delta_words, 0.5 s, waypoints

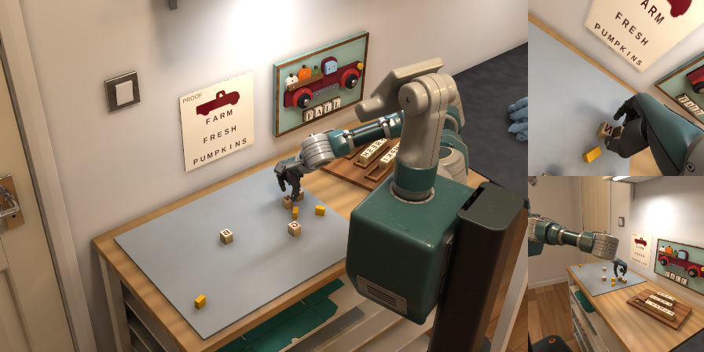R 69 1163 1480, 1 100 1, -53 -1 85, 20, tips 15 22 124, 15 71 125, 6 44 74, -10 40 66, -21 39 59. Base. Camera 1220, 0 60 80, 100 0 0

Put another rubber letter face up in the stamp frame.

R down 21 tipaway 0 close 7t500505500i500494500m500500500r500500500l500500500 B500500500
